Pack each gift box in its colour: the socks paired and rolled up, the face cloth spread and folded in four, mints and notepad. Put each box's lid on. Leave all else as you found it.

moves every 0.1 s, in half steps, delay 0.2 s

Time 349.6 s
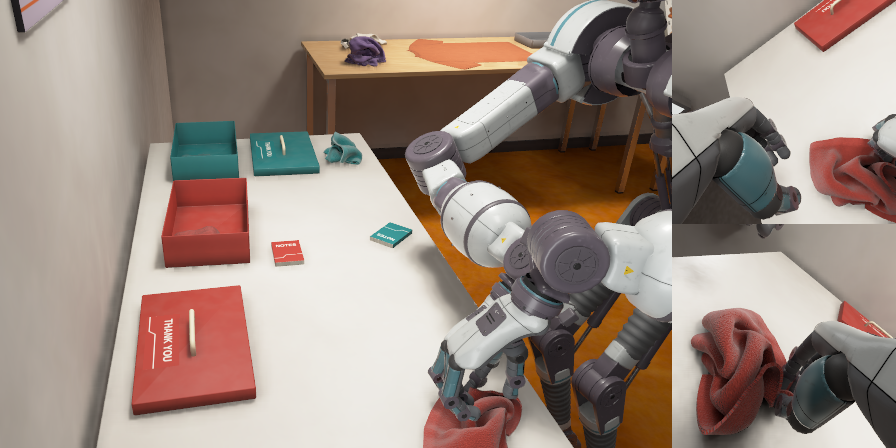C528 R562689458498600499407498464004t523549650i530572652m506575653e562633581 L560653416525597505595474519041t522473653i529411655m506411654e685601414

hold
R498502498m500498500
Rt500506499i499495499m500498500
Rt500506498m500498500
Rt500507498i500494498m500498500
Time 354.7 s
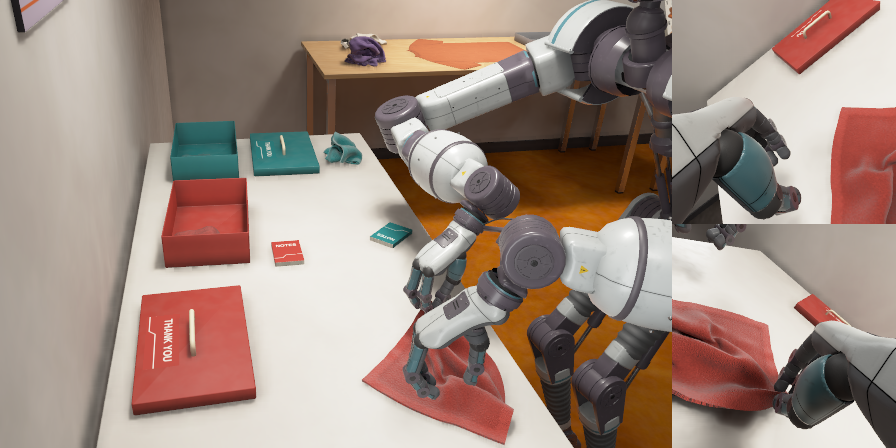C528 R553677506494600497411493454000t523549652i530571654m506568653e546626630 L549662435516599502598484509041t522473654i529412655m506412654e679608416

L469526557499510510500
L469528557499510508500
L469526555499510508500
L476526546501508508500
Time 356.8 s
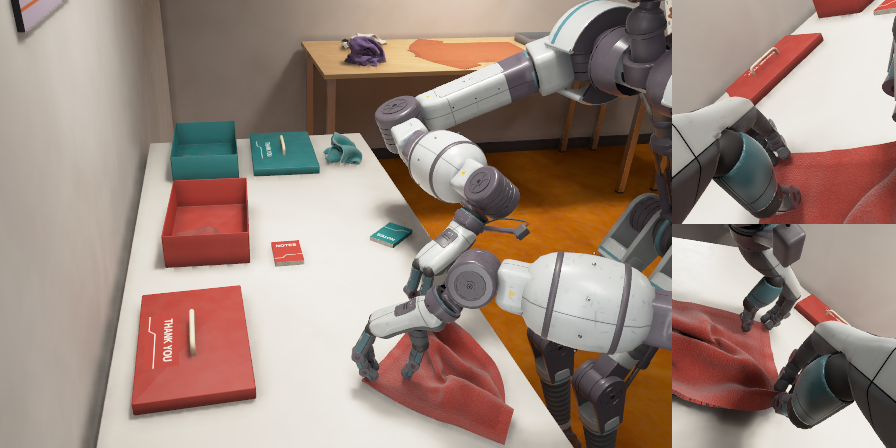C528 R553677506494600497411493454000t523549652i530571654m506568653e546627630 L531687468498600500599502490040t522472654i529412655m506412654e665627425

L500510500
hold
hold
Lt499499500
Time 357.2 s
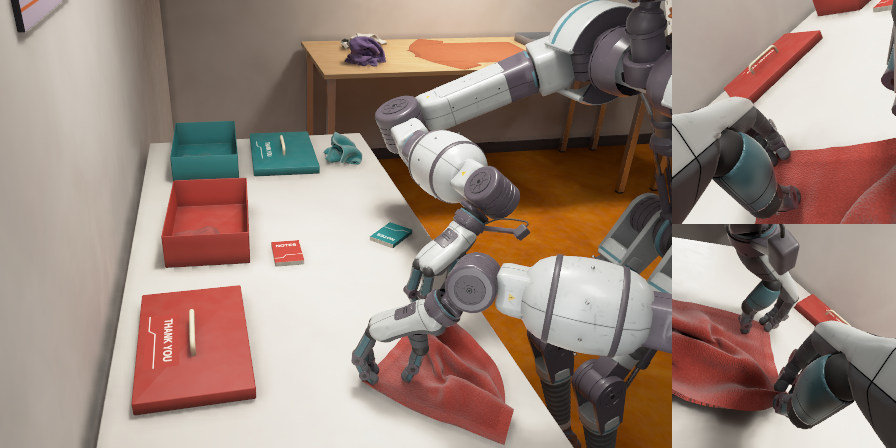C528 R553677506494600497411493454000t523549652i530571654m506568653e546627630 L531689468498600500599502490040t522472653i529412655m506412654e666628425

hold
L500502500
L500504500
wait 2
L500504500
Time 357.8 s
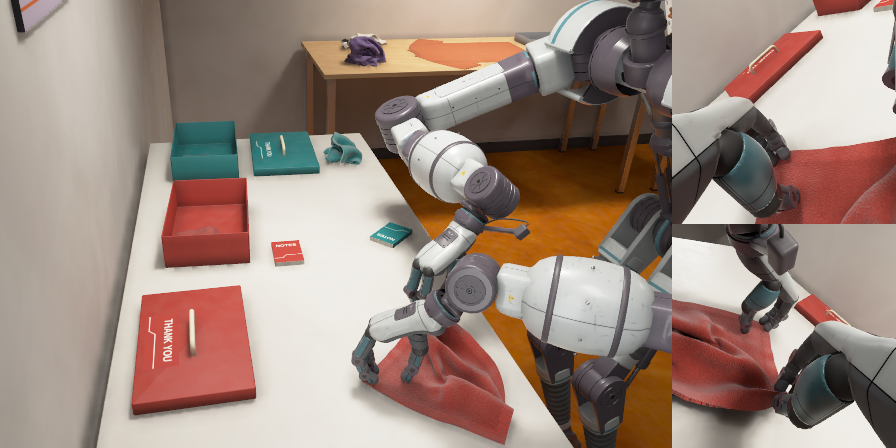C528 R553677506494600497411493454000t523549652i530571654m506568653e546627630 L531689468498600500599502490039t521471654i529412655m506412654e666628425

L500506500
Lt500500499
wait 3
Li500502499m500501500
L502502500t500497501i500504500m500504500
hold
L502502500t500497500i500504500m500505500
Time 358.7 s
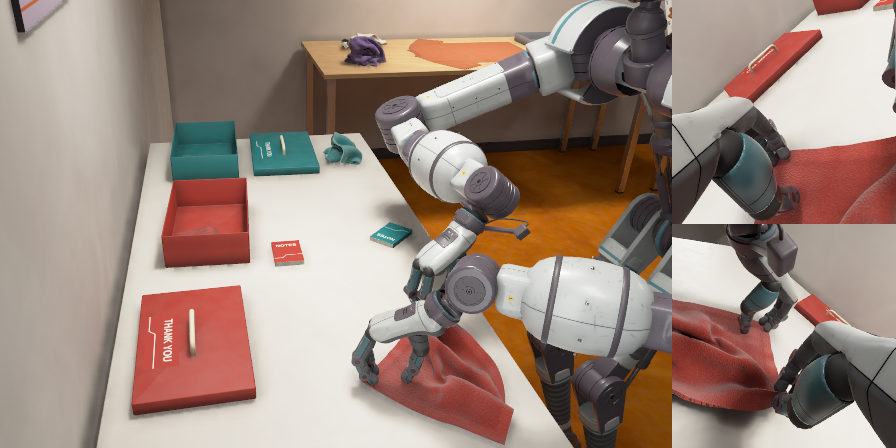C528 R553677506494600497411493454000t523549652i530571654m506568653e546627630 L531690468498600500599502490039t521472653i529413655m506412654e665628425

L502504500t500495500i500503500
L502504500t501494499i500505499m500501500
L504502500t501488498i500508498m500503499
Lt502484496i500511497m500505498
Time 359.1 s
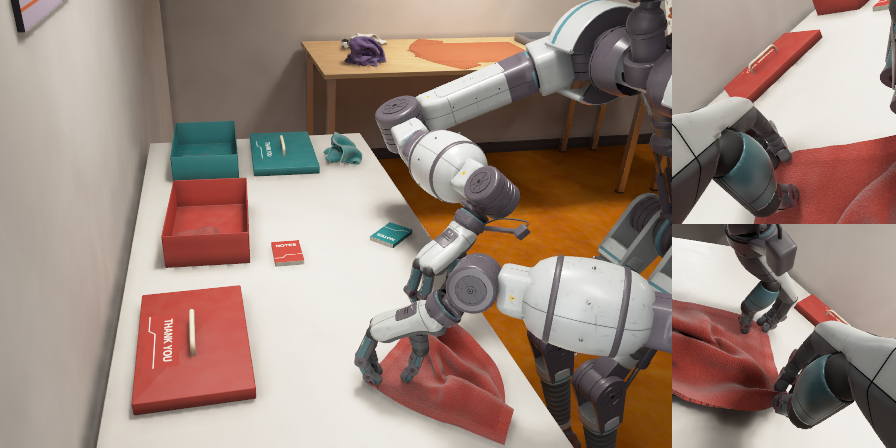C528 R553677506494600497411493454000t523549652i530571654m506568653e546627630 L532690468498600500599502490031t521469653i529417655m506418654e666628425

L502502500
L502502500t501491498i500506499m500504499
Lm500503500
L502500500t500497499i500503499m500503500
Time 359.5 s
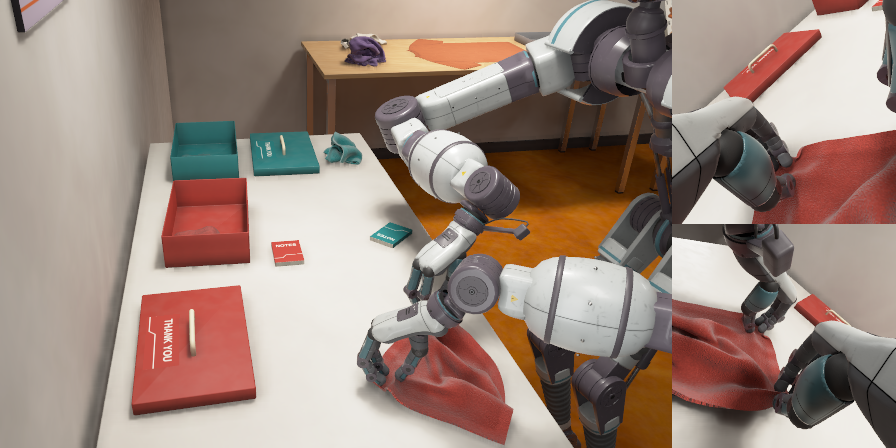C528 R553677506494600497411493454000t523549652i530571654m506568653e546627630 L532690468498600500599502490009t522454650i529428652m506422653e667628425

L502500500t500496499i500503499m500503500
L504502500i500503500m500503500
hold
L502500500t500497500i500503500m500503500
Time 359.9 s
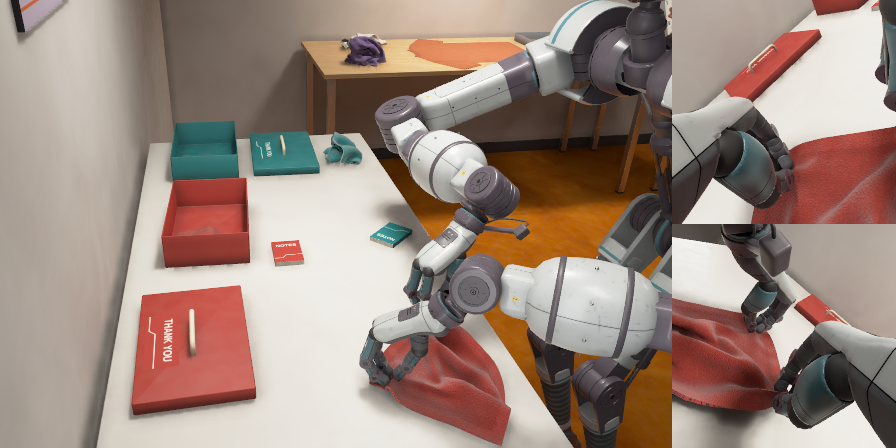C528 R553677506494600497411493454000t523549652i530571654m506568653e546627630 L533690468498600500599502490001t523449649i529431651m506426653e667627425

L502500500t500496499i500504499
L504500500m500503499
Lt500495499i500504499m500503499
hold
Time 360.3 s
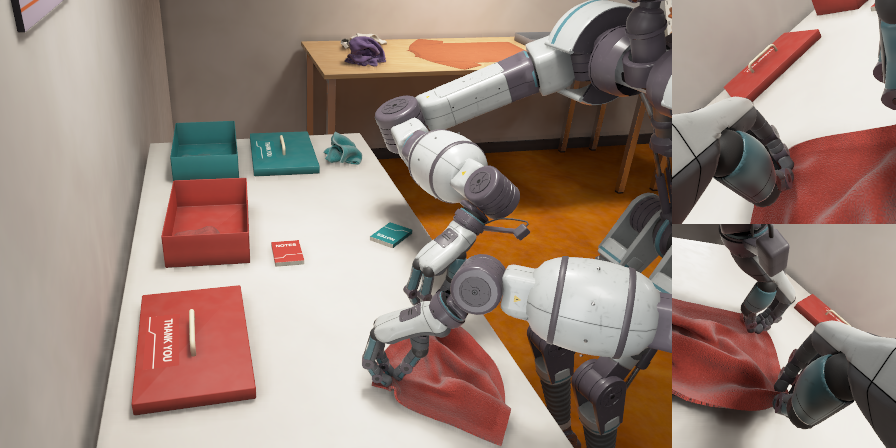C528 R553677506494600497411493454000t523549652i530571654m506568653e546627630 L533690468498600500599502490000t523448649i529433652m506428653e668627425

Li500504499m500502500
Lt501495498i500506498
Lt501494498m500502500
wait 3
Li500506498
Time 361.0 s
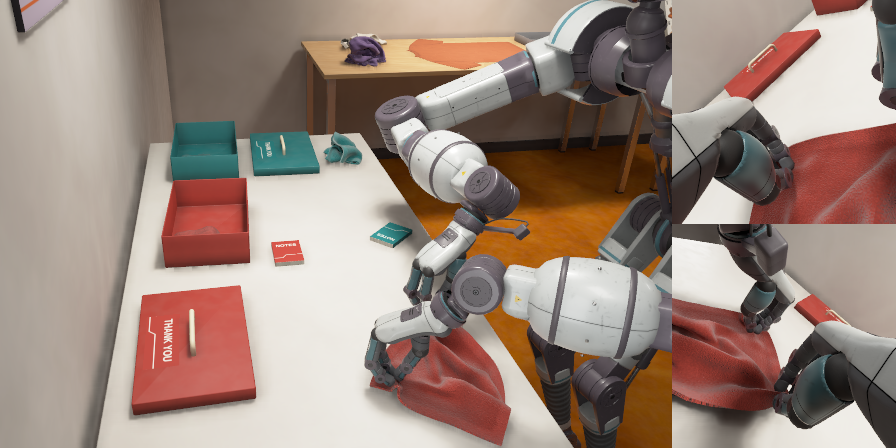C528 R553677506494600497411493454000t523549652i530571654m506568653e546627630 L534690468498600500599502490000t522447650i530433653m506432652e668627425

L498502500
hold
Li499506498m500501500
hold
Lt501493498
Li500506498m500501500
hold
L500500502t501493498i500507498m500502500
R498496500500498500500 L500492502
R498494502500494500500 L500484500500498500500m500502499
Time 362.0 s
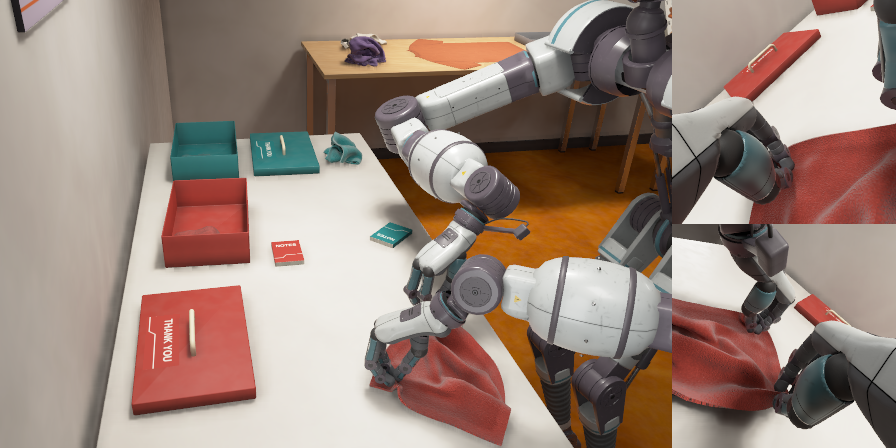C528 R553677506494600497411493454000t523549652i530571654m506568653e546627630 L533690468498600500599502490000t522447650i530434653m506433653e668627425

R498492502502494498500 L500480500t502492497i499508497m500502499
R498492502502494498500 L500480502500498500500
R496492502500494498500 L500480500
R496492504500494498500 L502478498500498498500e497484494
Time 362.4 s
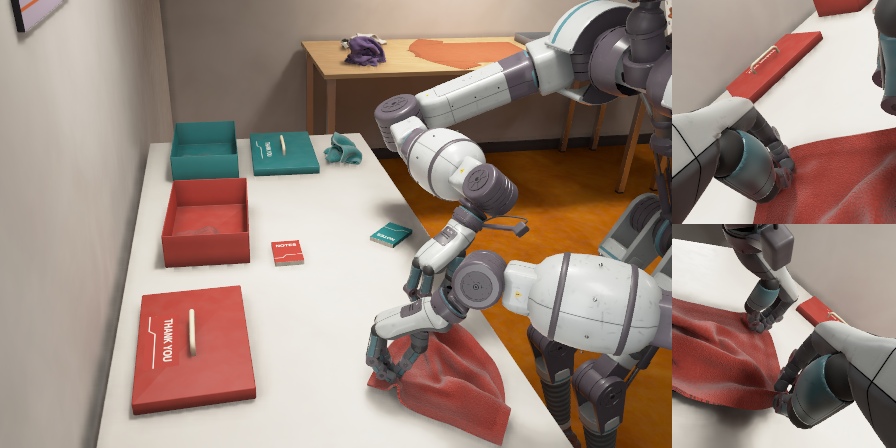C528 R553676506495600497413494452000t523549652i530571654m506568653e546625631 L533687468498600500600502490000t521447650i530434654m506434652e668627424

R495486507502492498500 L504470502500496498500t500507503i501498501m500497502
R493480511500490500500 L506462503500494500500t500504503i501502501m500501502
R493478513500488500500 L509462505500492498500t501502503
R491476515500488498500 L509460505500492498500t501498501i500503500
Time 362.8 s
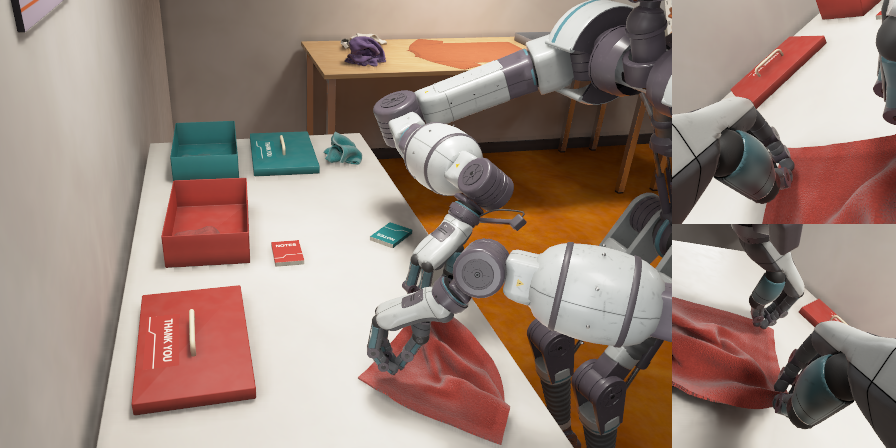C528 R552674507496600497415495447000t523549652i530571654m506568653e545623634 L534682468498600500600502493000t521448651i529433654m506434653e667624423

R491476515502488498500 L507458505500492498500t501494498i499504498m500502499
R493482513502490498500 L506466503500492498500t501490497i499507498m500503499
R495490507e495484511 L504482504t501489496i500508497m500503499
Lt501495499i500505499m500501500
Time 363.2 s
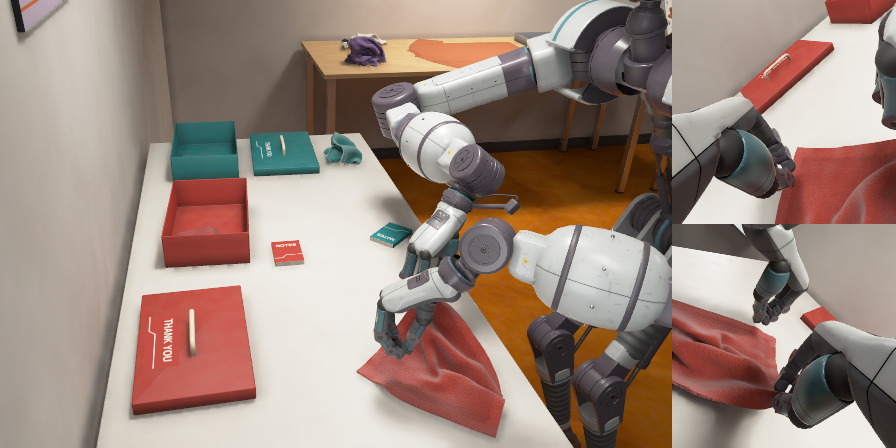C528 R551669510497600497420496440000t523550652i530571654m506568653e544619639 L536673469499600500600501499000t521450654i530435655m506436654e668622422

Lt501498499i500502499m500499500
R500500498 Lt501499499
R500500500
Lt501497499
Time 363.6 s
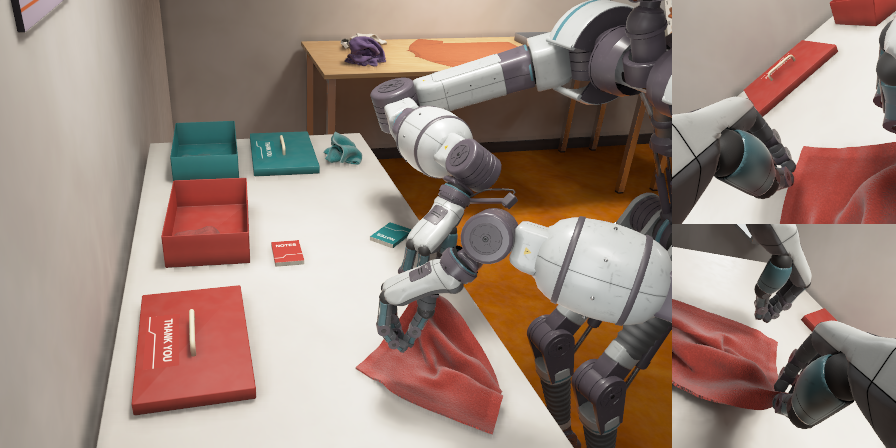C528 R550667511497600498421496438000t523550652i530571654m506568653e543617640 L536671469500600500600500500000t521449653i530435655m506437654e668621422

hold
Lm500501500
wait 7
L500500500500502500500
L496506500500510500500t500498499i500501499m500499500
L492510501500520500500t500500499i500499500m500498501
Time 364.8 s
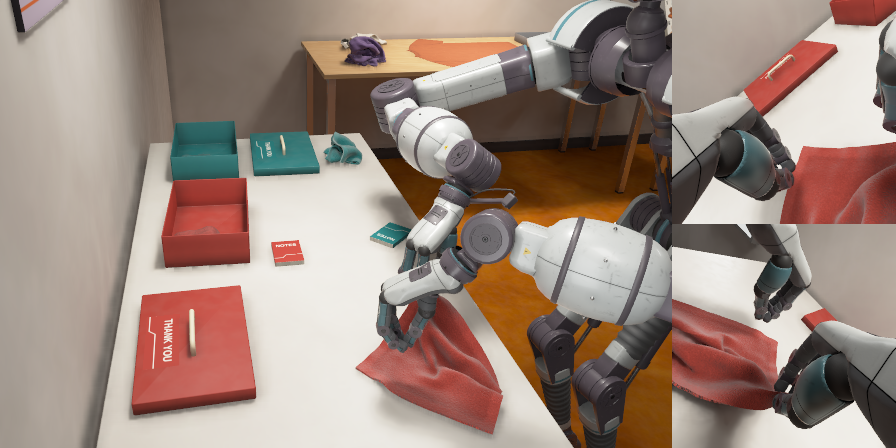C528 R550667511497600498421496438000t523550652i530571654m506568653e543617640 L536671469500600500600500500000t521450653i530435655m506437654e668621422

L490514503500524500500t500506500i500494500m500493500
L490514503500526500500t500504500i500496500m500495500
L492514503500526498500t500506501i500494500m500494500
L490510501500526498500t500503501
